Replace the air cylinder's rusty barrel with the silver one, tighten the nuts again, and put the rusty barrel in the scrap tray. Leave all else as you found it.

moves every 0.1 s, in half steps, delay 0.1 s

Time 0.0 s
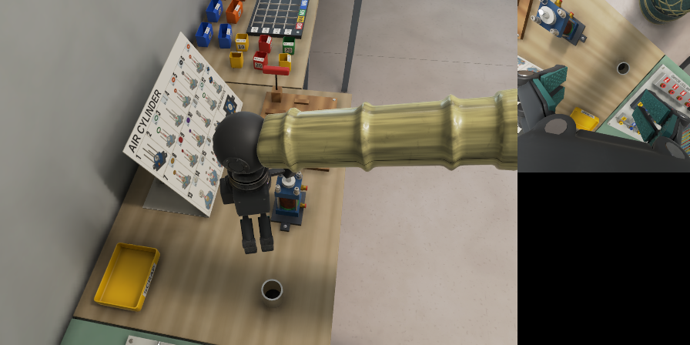C555 R488662336500600500512500401112e603579310

hold
B503500496
B510500487
B519500474
R503502500 B530499460
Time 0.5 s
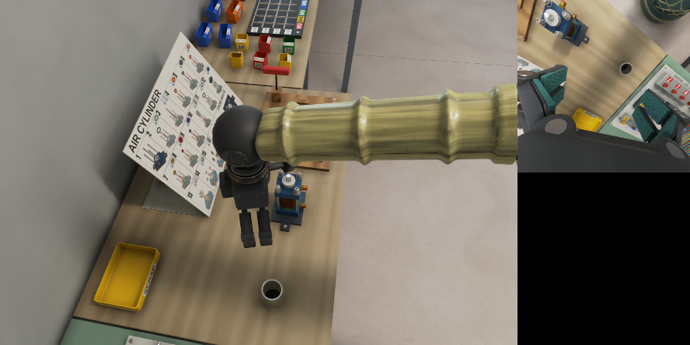C555 R486663345500600500509500400112e603579312

R519490487 B539498449
B544498441
B548497435
B553497429
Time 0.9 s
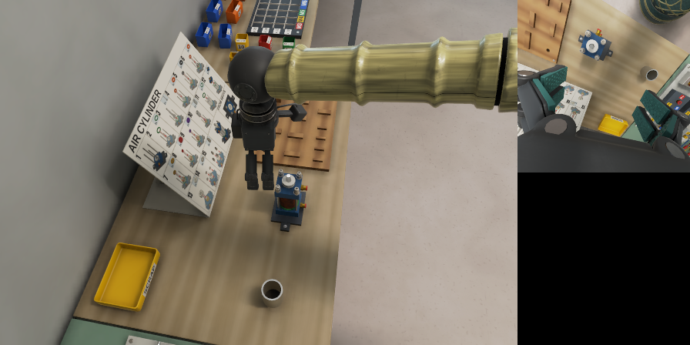C555 R490660373499600502491501400112e597578323

R498516527 B557496426
R515510541 B557496423
B555496425
B552496431
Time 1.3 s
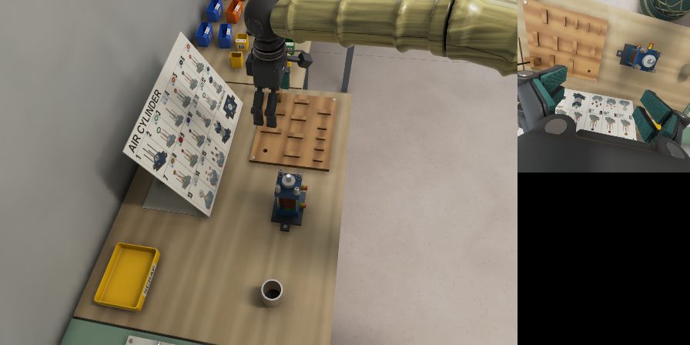C555 R500663420500600499469499405112e593579345

B548497437
B541497447
B534498456
R508506509 B525498467
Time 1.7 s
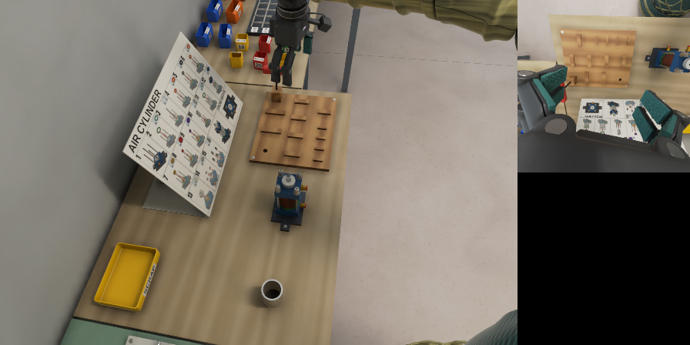C555 R513662447500600500453500412112e593579360

R497496492 B516499480
hold
R495494490
R500500500
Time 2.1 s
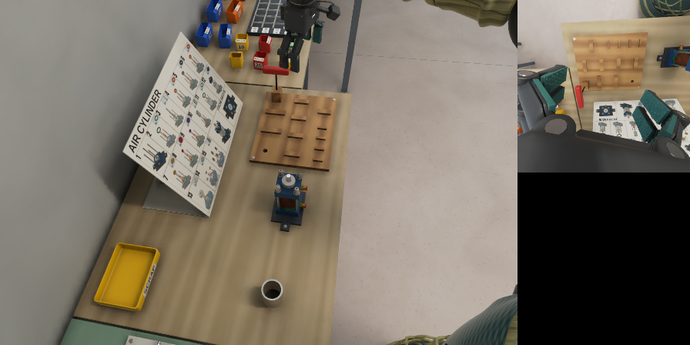C555 R515661451500600501451500413112e592579363

hold
hold
hold
hold
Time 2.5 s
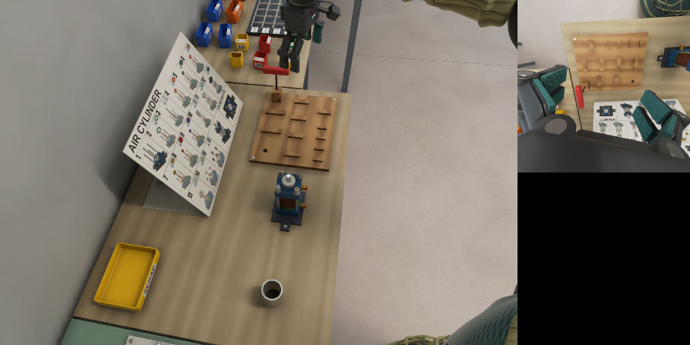C555 R515662452500600500450500413112e592579363

hold
hold
hold
R492508509500496500460
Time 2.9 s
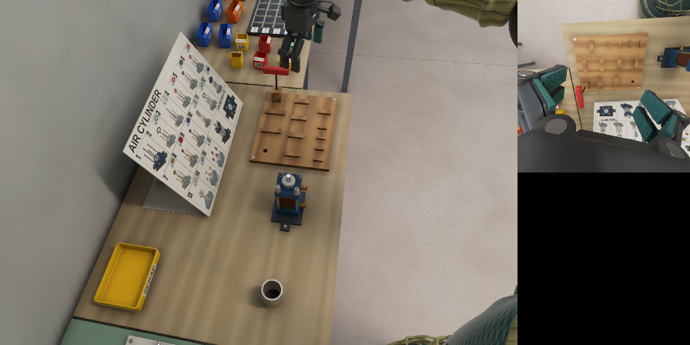C555 R516662452500600500450500413112e592579363

R482518524500490500460
R469534542500482500460
R459544557500476500460
R451552566500472500473
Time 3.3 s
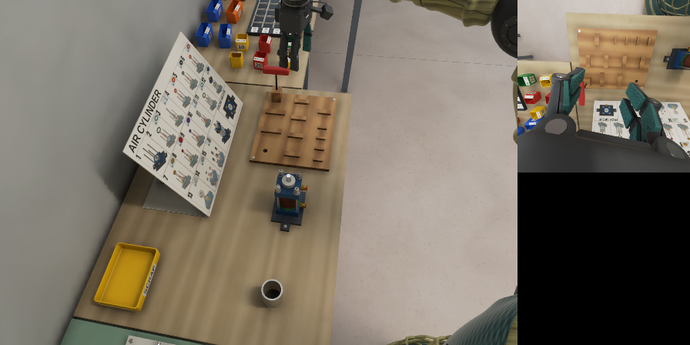C555 R510668460500600500461500408056e588586372

R449556569500470500500
R455560562500474500500
R463560550502478501500
R478552529502486501500
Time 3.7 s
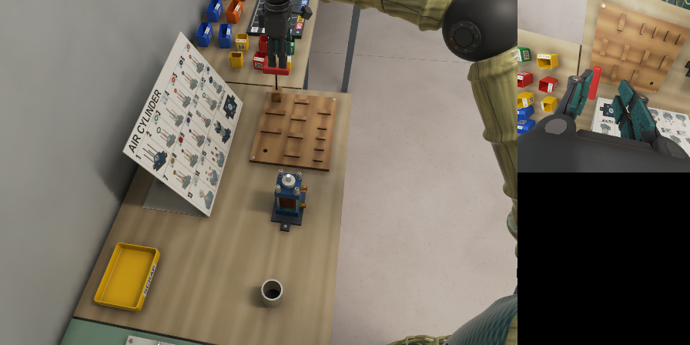C555 R500681474501600500480500402045e579599387

R491540511
R497518500
hold
hold
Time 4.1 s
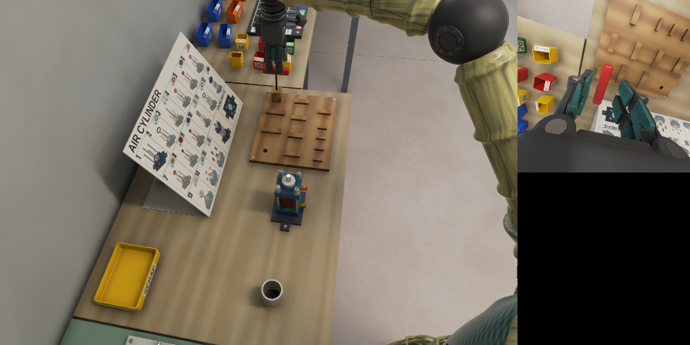C555 R499686475500600500482500402045e578602389

hold
hold
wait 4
R500512500
R499526502
